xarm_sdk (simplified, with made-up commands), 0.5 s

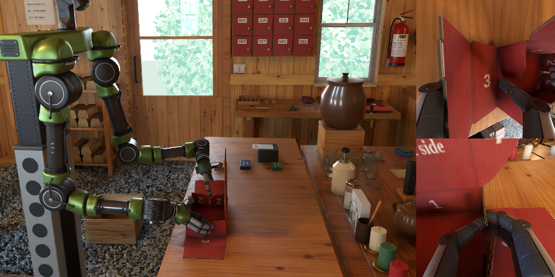R 560 -124 862, 88 7 -48, 8 -100 0, 0, tips 0 -6 143, 12 8 146, -12 8 147. L 534 171 860, 28 -48 -83, -5 -87 49, 50, tips 0 33 146, 12 -36 147, -12 -33 146. Base. Camera 715 -1503 1650, -11 95 -30, 99 11 -1
right.set_servo_cartesian([559.8, -124.2, 862.0, -179.8, -61.4, 4.2])
right.set_gripper_position(0)
right.move_thumb(0.0, -6.0, 143.2)
right.move_index(11.5, 7.6, 145.7)
right.move_middle(-11.5, 7.9, 146.6)
left.set_servo_cartesian([534.2, 171.4, 860.0, 149.7, -15.7, 5.4])
left.set_gripper_position(337)
left.move_thumb(0.0, 32.6, 145.6)
left.move_index(11.5, -35.8, 146.7)
left.move_middle(-11.5, -33.2, 146.4)
base.move(0.0, 0.0, 0.0)

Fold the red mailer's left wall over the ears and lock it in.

right.set_servo_cartesian([558.6, -122.3, 847.1, -180.2, -62.7, 4.8])
right.move_thumb(0.0, 15.5, 130.4)
right.move_index(11.5, -11.1, 137.0)
right.move_middle(-11.5, -13.0, 135.7)
left.set_servo_cartesian([534.3, 104.5, 890.1, 164.7, -18.3, 3.0])
left.set_gripper_position(314)
left.move_thumb(0.0, 32.9, 145.6)
left.move_index(11.5, -28.1, 146.1)
left.move_middle(-11.5, -31.8, 146.3)
